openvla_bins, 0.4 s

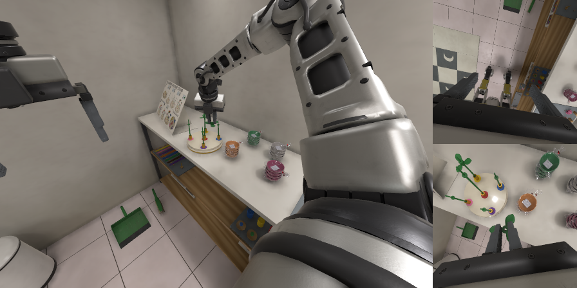R -18 -103 630, 7 58 81, 98 12 -17, 14. L -247 6 222, 0 82 57, 71 -41 58, 110. Base. Head -45 35. Camera 505, 0 -82 -57

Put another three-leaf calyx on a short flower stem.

128 128 128 128 128 128 0 128 128 128 128 128 128 255 201 128 128 128 128
